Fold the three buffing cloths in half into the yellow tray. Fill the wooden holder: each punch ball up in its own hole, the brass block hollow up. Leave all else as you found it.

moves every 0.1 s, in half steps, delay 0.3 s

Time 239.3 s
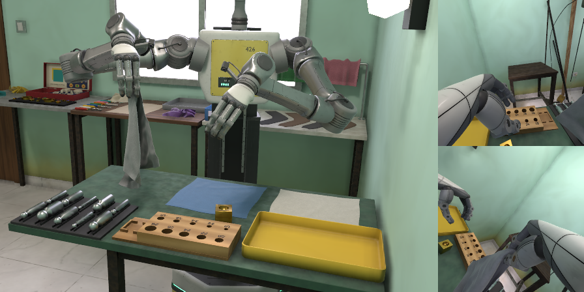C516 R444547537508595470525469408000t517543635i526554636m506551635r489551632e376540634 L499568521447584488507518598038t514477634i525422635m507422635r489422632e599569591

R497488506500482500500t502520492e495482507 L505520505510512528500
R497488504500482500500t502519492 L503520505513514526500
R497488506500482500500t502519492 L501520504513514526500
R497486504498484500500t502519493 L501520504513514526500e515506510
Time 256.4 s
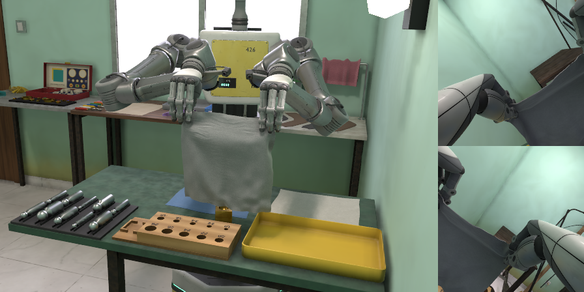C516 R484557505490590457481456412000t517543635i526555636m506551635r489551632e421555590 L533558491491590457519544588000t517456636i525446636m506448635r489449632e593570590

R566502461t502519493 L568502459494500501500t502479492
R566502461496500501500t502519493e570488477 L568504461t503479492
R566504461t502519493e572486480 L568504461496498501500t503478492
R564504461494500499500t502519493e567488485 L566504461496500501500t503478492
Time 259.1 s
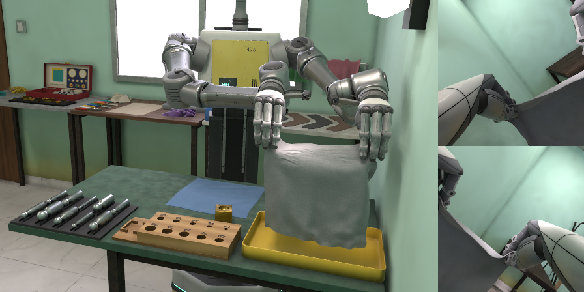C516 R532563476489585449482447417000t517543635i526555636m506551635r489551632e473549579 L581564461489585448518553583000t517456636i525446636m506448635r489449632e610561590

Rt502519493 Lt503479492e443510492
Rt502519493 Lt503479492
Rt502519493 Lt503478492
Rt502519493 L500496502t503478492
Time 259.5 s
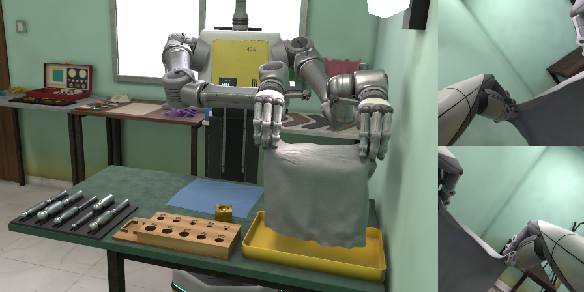C516 R532563476489585449482447417000t517543635i526555636m506551635r489551632e473549579 L581564461489585448518553583000t517456636i525446636m506448635r489449632e601566589

Rt502519493 Lt503479492
Rt502519493 Lt503478492
Rt502519493 Lt503478492
Rt502519493 Lt503478492
R497498504t502519493 Lt503478492
R497500504t502519493 L499498504t503479492
R497504504t502519493 L497504504t503479492
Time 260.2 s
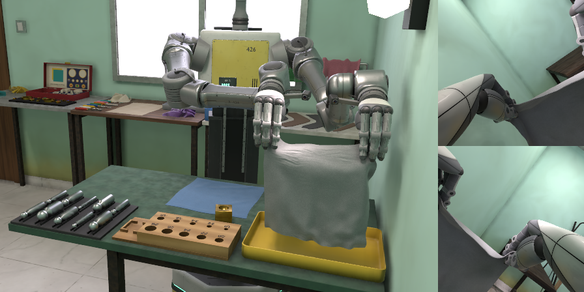C516 R532563476489585449482447417000t517543635i526555636m506551635r489551632e473549579 L581564461489585448518553583000t517456636i525446636m506448635r489449632e597567589

R498510502t502519493 L498510502t503478492
R496518501t502519493 L498518502t503478492
R498526502t502519493 L498526502t503478492
R499534506t502519493e501512504 L499534506t503478492
R501538510t502519493 L501538510502500500500t503479492
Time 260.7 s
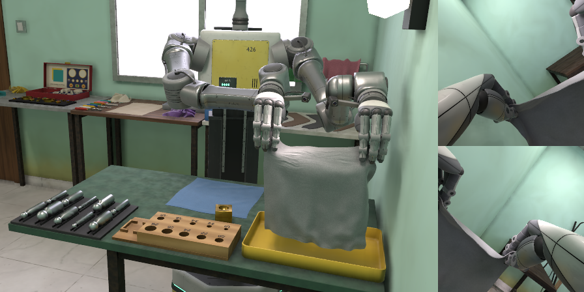C516 R532565476489585449482447417000t517543635i526555636m506551635r489551632e473550579 L580565461489585448518553583000t517456636i525446636m506448635r489449632e597568589

R501538520502500500500t502519493 L505540521504500499500t503479492
R506536531504500499500t502519493 L508536531t503478492e499532518
R509532540504500499500t502519493 L511532540504500499500t503478492e505538523
R508530542504500499500t502519493 L508528542t503479492
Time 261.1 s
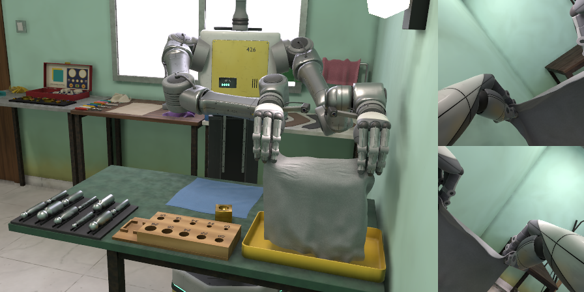C516 R532573477489585449482447417000t517543635i526555636m506551635r489551632e473552579 L581573462489585449518552583000t517456636i525446636m506448635r489449632e597571591

R509530540t502519493 L511530540504500499500t503479492
R509532538504500501500t502519493 L511532538t503479492
R509534538504500501500t502519493 L511534538504500499500t503479492
R509536538504500499500t502519493 L511534538t503479492
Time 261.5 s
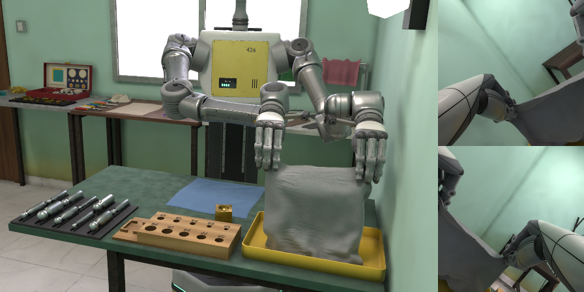C516 R534579484490587451482450415000t517543635i526555636m506551635r489551632e471558581 L583580469490587451518550585000t517456636i525446636m506448635r489449632e598579596

R509536538504500499500t502519493 L509534538504500499500t503478492
R507534537504500501500t502519493 L509534538t503478492
R507534535504500501500t502519493e501516508 L509534536504500501500t503479492
R507534535504500499500t502519493 L509532536504500501500t503479492
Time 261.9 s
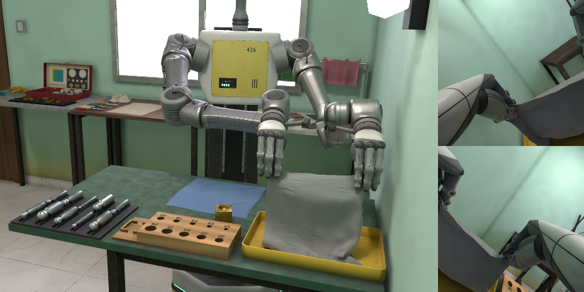C516 R537587491491588453482452414000t517543635i526555636m506551635r489551632e470564583 L585587477490588453518548586000t517456636i525446636m506448635r489449632e601587602

R506530531504500499500t502519493 L508528531504500499500t503479492
R506526529t502519493 L506526529t503479492
R505520525t502519493 L505520523t503479492
R503516521502500500500t502519493 L503516519502502500500t503479492
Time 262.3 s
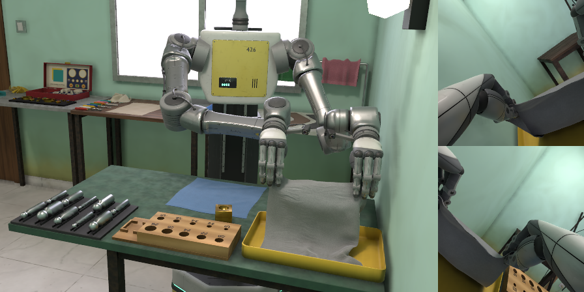C516 R539594498491589455482454413000t517543635i526555636m506551635r489551632e470568585 L587595484491589455518546587000t517456636i525446636m506448635r489449632e603593608

R502510514t502519493 L502510514t503479492
R501508510t502519493 L500508512502500500500t503479492
Rt502519493 Lt503479492
Rt502519493 Lt503479492
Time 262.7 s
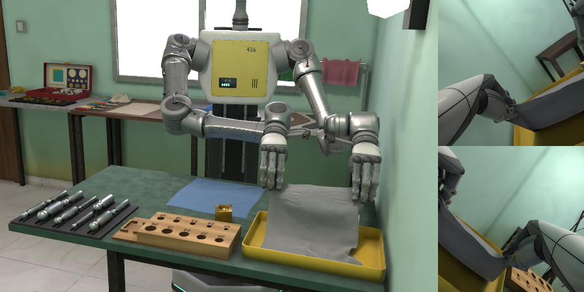C516 R540599503491590456482455412000t517543635i526555636m506551635r489551632e470572587 L589599488491590456519545588000t517456636i525446636m506448635r489449632e604597612

Rt502519493 Lt503479492
Rt502519493 Lt503479492
Rt502519493 Lt503479492
Rt502519493 Lt503479492
R495498503t502519493 L498496502t503479492
R494498503t502519493 L496496501t503479492
Rt502519493 Lt503479492
Rt502519493 Lt503479492
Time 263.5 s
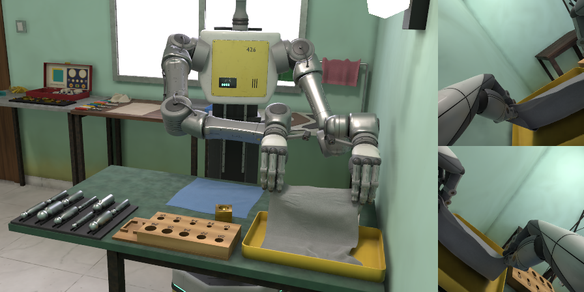C516 R540600503491590457482456412000t517543635i526555636m506551635r489551632e470573588 L589600489491590457518544588000t517456635i525446636m506448635r489449632e605598614

Rt502519493 Lt503479492
Rt502519493 Lt503479492
R496494499t502519493 L498492500t503479492
R495486495t502519493 L497484495t503479492
R493474489t502519493 L493474489t503479492
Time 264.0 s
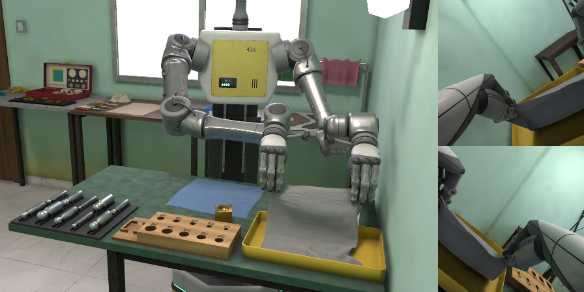C516 R540600504491590457482456412000t517543635i526555636m506551635r489551632e469573588 L588600489491590457518544588000t517456635i525446636m506448635r489449632e604598613

R490464482t502519493 L493464481498500500500t503479492
R489458476498500500500t502519493 L491458475t503478492
R488456472496500501500t502519493 L490458472496500499500t503478492
R488458472496502501500t502519493e502468486 L488458472t503479492
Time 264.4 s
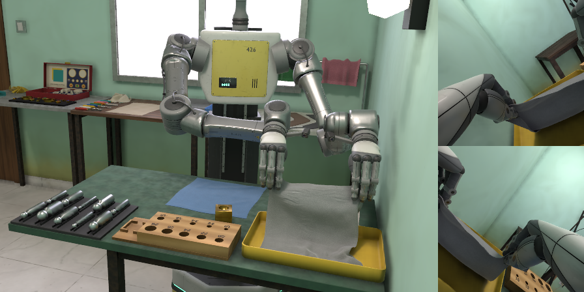C516 R539597502491590457482456412000t517543635i526555636m506551635r489551632e469572587 L588597487490590457518544588000t517456635i525446636m506448635r489449632e604596612

R488462472494502501500t502519493 L490460472494500501500t503479492
R489466476t502519493 L491466477t503479492
R490474482496500499500t502519493 L492474483496500499500t503478492
R493482489t502519493 L493482491t503478492
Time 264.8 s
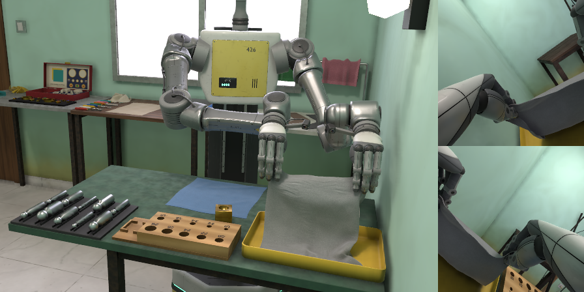C516 R537588496490589455482454413000t517543635i526555636m506551635r489551632e470567585 L586589481490589455518546587000t517456636i525446636m506448635r489449632e603591606

Rt502519493 L496490497498500500500t503479492
Rt502519493 Lt503479492
Rt502519493 Lt503478492
Rt502519493 Lt503478492
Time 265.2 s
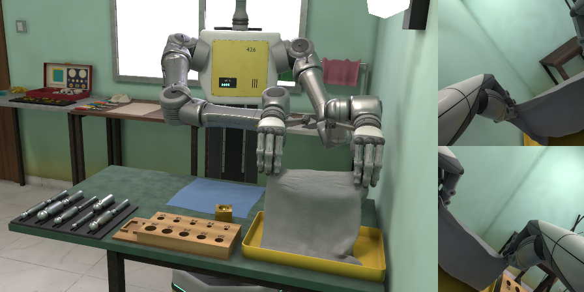C516 R536584492490588453482452414000t517543635i526555636m506551635r489551632e470563583 L585584477490588453518548586000t517456636i525446636m506448635r489449632e602587602

Rt502519493 Lt503479492
R497494504t502519493 L498492502t503479492
R497486506498500500500t502519493 L499484504498500500500t503478492
R499474508t502519493 L501472508t503478492
R502462512498500502500t502519493 L504462515498500500500t503479492
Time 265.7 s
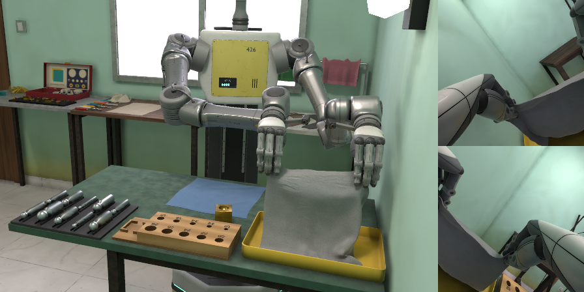C516 R536584492490588453482452414000t517543635i526555636m506551635r489551632e470563583 L585585477490588453518548586000t517456636i525446636m506448635r489449632e602587602

R504454517498500502500t502519493 L506454517t503479492
R505452521t502519493 L507452521498500500500t503478492
R507454525t502519493e501482494 L509454525t503478492
R510458532t502519493e503482494 L510460532t503479492
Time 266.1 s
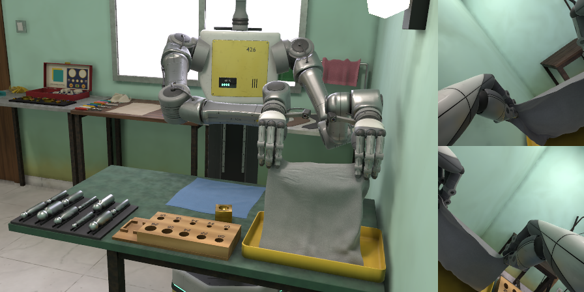C516 R536580493490587452482451415000t517543635i526555636m506551635r489551632e469562583 L585580478490587452518549585000t517456636i525446636m506448635r489449632e603586602

R511468536t502519493 L511468536t503478492
R511478540t502519493 L513478538t503478492
R509488538t502519493 L511488536t503478492
R508494529t502519493 L508494529t503479492
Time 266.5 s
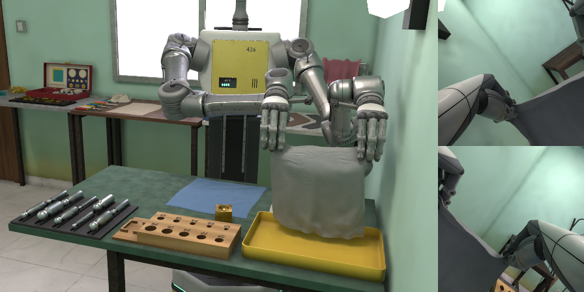C516 R539570498490587451482450415000t517543635i526555636m506551635r489551632e469559581 L587571484490587451518550585000t517456636i525446636m506448635r489449632e605586603

R504498517t502519493 L503496519t503479492
Rt502519493 L501498508t503478492
R497498504t502519493 Lt503478492
Rt502519493 Lt503479492
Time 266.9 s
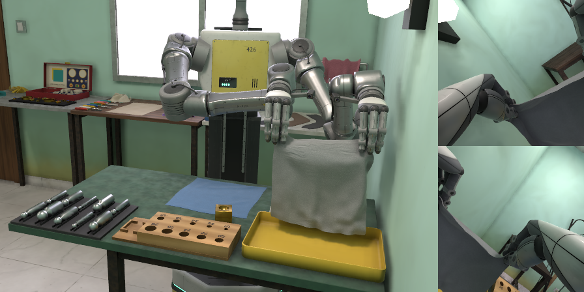C516 R541568505490587451482450415000t517543635i526555636m506551635r489551632e470559582 L590568490490587451518550585000t517456636i525446636m506448635r489449632e609588606

Rt502519493 Lt503479492
Rt502519493 Lt503478492
Rt502519493 Lt503478492
Rt502519493 Lt503479492
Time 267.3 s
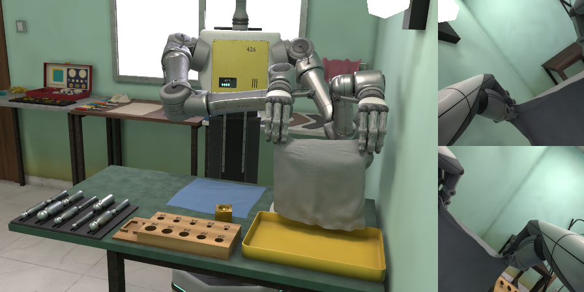C516 R541568505490587451482450415000t517543635i526555636m506551635r489551632e470560582 L590569490490587451518550585000t517456636i525446636m506448635r489449632e609588606

Rt502519493 Lt503479492
Rt502519493 Lt503478492
Rt502519493 Lt503478492
Rt502519493 Lt503479492
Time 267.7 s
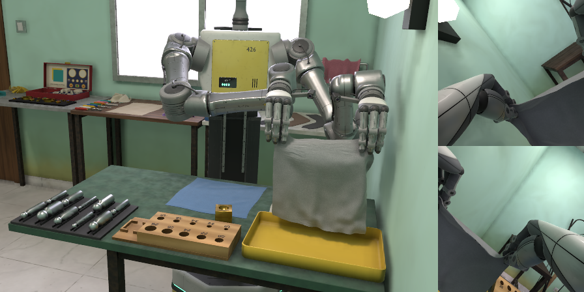C516 R541568505490587451482450415000t517543635i526555636m506551635r489551632e471560582 L590569490490587451518550585000t517456636i525446636m506448635r489449632e609588606

Rt502519493 Lt503479492
Rt502519493 Lt503478492
Rt502519493 Lt503478492
Rt502519493 Lt503479492
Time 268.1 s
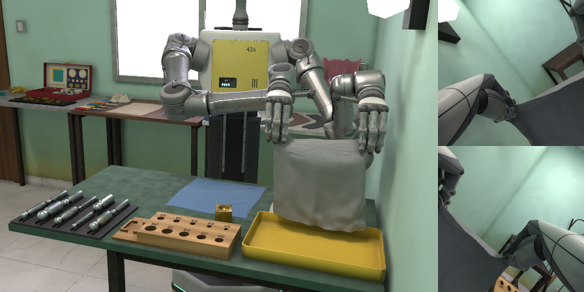C516 R541568505490587451482450415000t517543635i526555636m506551635r489551632e471560582 L590569490490587451518550585000t517456636i525446636m506448635r489449632e609588606

Rt502519493 Lt503479492
Rt502519493 Lt503478492
Rt502519493 Lt503478492
Rt502519493 Lt503479492
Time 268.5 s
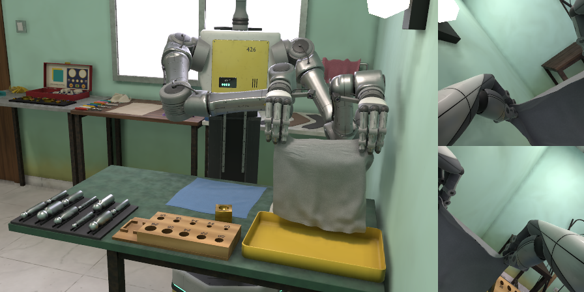C516 R541568505490587451482450415000t517543635i526555636m506551635r489551632e471560582 L590569490490587451518550585000t517456636i525446636m506448635r489449632e609588606

Rt502519493 Lt503479492
Rt502519493 Lt503478492
Rt502519493 Lt503478492
Rt502519493 Lt503479492
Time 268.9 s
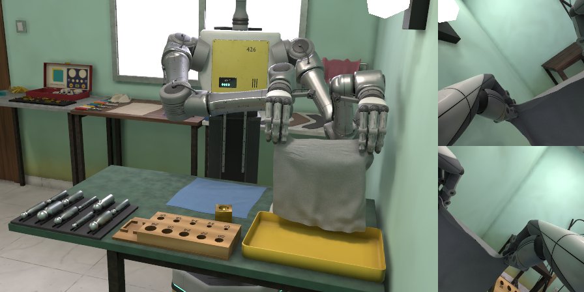C516 R541568505490587451482450415000t517543635i526555636m506551635r489551632e471560582 L590569490490587451518550585000t517456636i525446636m506448635r489449632e609588606

R498500502t502519493 Lt503479492
R498506502t502519493 L498504502t503478492
R496512501t502519493 L498510500t503478492
R494520499t502519493 L496520497t503479492
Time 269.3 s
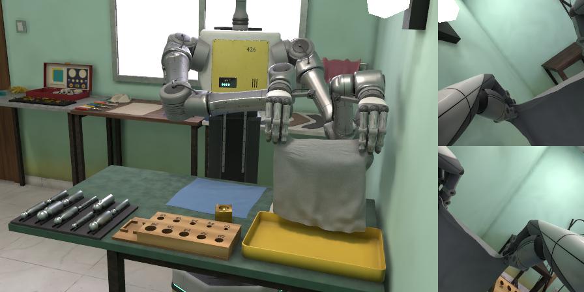C516 R541568505490587451482450415000t517543635i526555636m506551635r489551632e471560582 L590569490490587451518550585000t517456636i525446636m506448635r489449632e609588606

R493526493t502519493 L495526493t503479492
R492532485498500500500t502519493 L494532485498500502500t503478492
R491532477496500501500t502519493 L491532477496500501500t503478492
R486532468494500501500t502519493e496502499 L488532468494500501500t503479492
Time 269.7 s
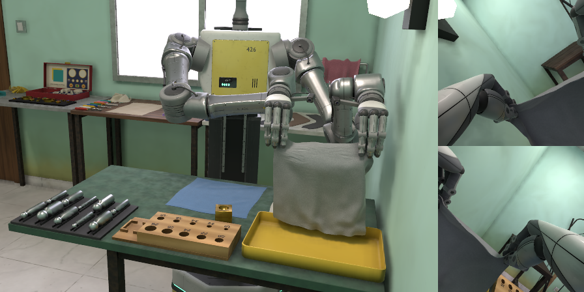C516 R541572504489587451482450415000t517543635i526555636m506551635r489551632e470561582 L590572490490587451518550585000t517456636i525446636m506448635r489449632e609589607

R485528464t502519493 L485528464t503478492
R483528461496500499500t502519493 L485528462496498499500t503478492
R485528464494498501500t502519493 L487528464494498499500t503478492
R485530464494498501500t502519493 L487530464494500501500t503478492
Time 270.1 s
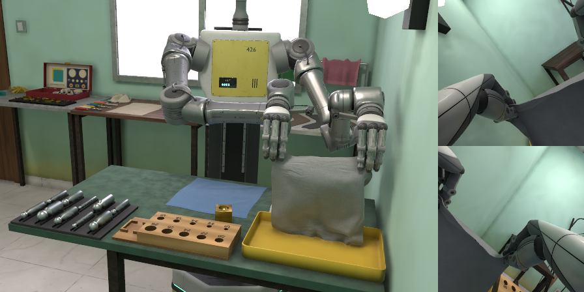C516 R539579499489585449482448416000t517543635i526555636m506551635r489551632e470563583 L588579484489585449518552584000t517456636i525446636m506448635r489449632e606590607

R485532464494500501500t502519493 L487532466494500501500t503478492
R485532466494500501500t502519493 L487532466492500501500t503478492
R485534466492500501500t502519493 L489532466492500501500t503478492
R485534466492500499500t502519493 L489532466494500501500t503478492
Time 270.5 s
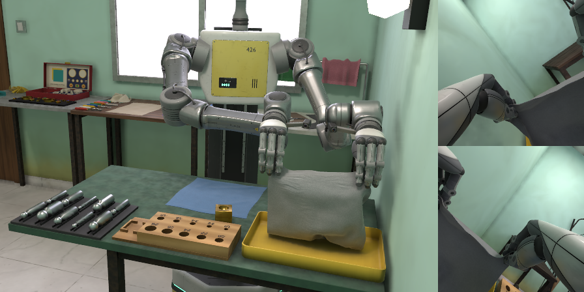C516 R537585490488584447483446418000t517543635i526555636m506551635r489551632e470564583 L585585475488584447517554582000t517456636i525446636m506448635r489449632e602589604

R486534468494500499500t502519493 L488532468494498501500t503478492
R488530470494500501500t502519493 L488530472494498501500t503478492
R487526474t502519493 L489526474494500501500t503478492
R489520478496498499500t502519493 L491522479t503478492
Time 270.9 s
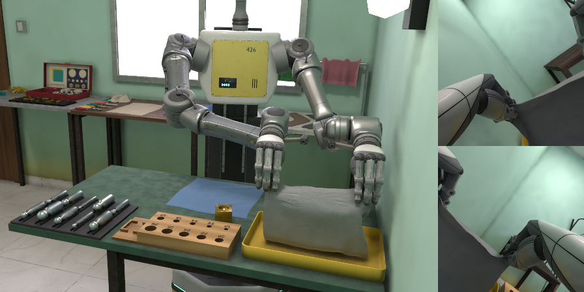C516 R534593483488581443483442420000t517543635i526555636m506551635r489551632e472566584 L583593468488582444517558580000t517456636i525446636m506448635r489449632e598587601

R492516485496498499500t502519493 L492516485496500499500t503478492
R493512489496500499500t502519493 L495510489t503478492
R495508493t502519493 L497508495t503478492
R496502497498500500500t502519493 L498502498t503478492
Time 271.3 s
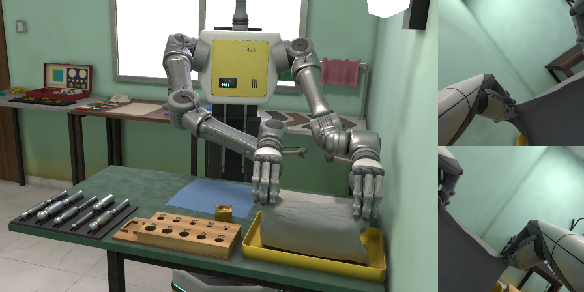C516 R533598477487580441484440422000t517543635i526555636m506551635r489551632e476567585 L582598462487580441517560578000t517456636i525446636m506448635r489449632e594584598

Rt502519493 Lt503478492
Rt502519493 Lt503478492
Rt502519493 Lt503478492
Rt502519493 Lt503478492
